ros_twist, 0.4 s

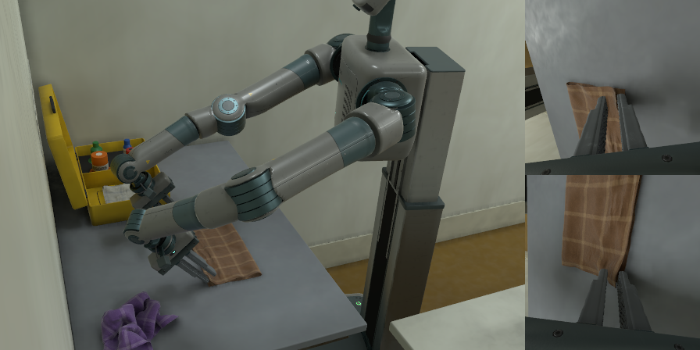R 603 -3 32, -58 -15 -80, 77 21 -60, 16. L 533 264 31, -63 -18 -76, 73 20 -65, 16. Base. Camera 572 1495 1045, -12 -86 -49, -99 12 4

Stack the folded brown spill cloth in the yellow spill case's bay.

right_twist: {linear: {x: 0.007, y: 0.001, z: 0.000}, angular: {x: 0.01, y: -0.10, z: 0.02}}
right_gripper: {position: 0.016}
left_twist: {linear: {x: 0.005, y: 0.002, z: 0.000}, angular: {x: 0.04, y: -0.11, z: 0.00}}
left_gripper: {position: 0.016}
cmd_vel: {linear: {x: 0.000, y: 0.000}, angular: {z: 0.000}}
